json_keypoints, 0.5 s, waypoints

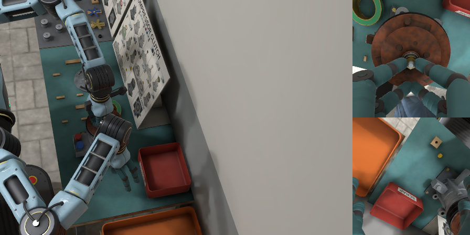R 369 -315 237, 0 0 -100, -51 86 0, 112, tips 19 -74 126, 19 74 126, -19 74 126, -19 -74 126. L 383 -116 201, 0 0 -100, 19 -98 0, 7, tips 18 11 130, 19 -12 130, -19 -5 130, -19 5 130. Base. Camera 136 -960 1553, 30 48 -82, 93 -35 13
{"right": {"points": [368.4, -315.3, 356.6, 401.9, -372.1, 236.7, 335.2, -258.6, 236.5], "thumb": [18.5, -74.2, 126.2], "index": [18.6, 73.7, 126.2], "middle": [-18.6, 74.1, 126.4], "ring": [-18.6, -73.8, 126.2]}, "left": {"points": [383.5, -116.3, 321.3, 385.6, -129.4, 201.3, 380.4, -102.9, 201.3], "thumb": [18.3, 10.9, 130.5], "index": [18.6, -12.3, 130.1], "middle": [-18.6, -5.3, 129.9], "ring": [-18.6, 4.9, 129.8]}, "base": [0.0, 0.0, 0.000]}

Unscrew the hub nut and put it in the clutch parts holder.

{"right": {"points": [368.2, -315.4, 356.3, 401.7, -372.3, 236.3, 334.9, -258.7, 236.2], "thumb": [18.5, -74.3, 126.4], "index": [18.6, 74.4, 126.6], "middle": [-18.6, 74.0, 126.8], "ring": [-18.6, -74.3, 126.5]}, "left": {"points": [398.7, -130.9, 321.3, 408.7, -131.8, 201.3, 388.9, -129.0, 201.3], "thumb": [18.5, -4.4, 123.1], "index": [18.6, 10.1, 118.6], "middle": [-18.6, 16.1, 117.4], "ring": [-18.6, -16.3, 117.3]}, "base": [-0.1, 0.1, 0.000]}
